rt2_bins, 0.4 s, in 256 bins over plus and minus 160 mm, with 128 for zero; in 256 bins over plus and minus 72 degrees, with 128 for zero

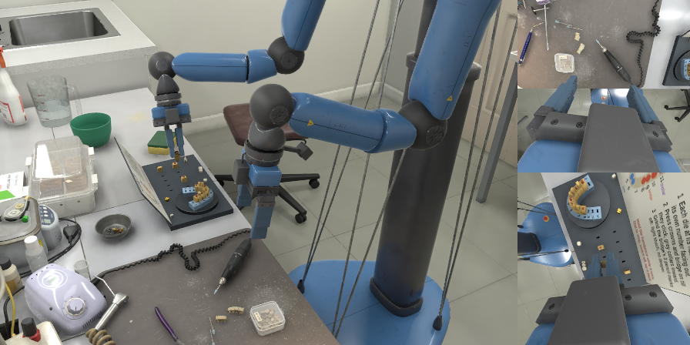R 495 -266 91, 6 41 -91, 99 -16 0, 13. L 483 157 164, 17 -3 -98, -19 -98 0, 94. Base. Camera 795 812 716, -38 -76 -53, -89 45 -1

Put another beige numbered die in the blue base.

0 140 193 132 128 128 68 231 128 128 128 128 128 128 0 128 128 128
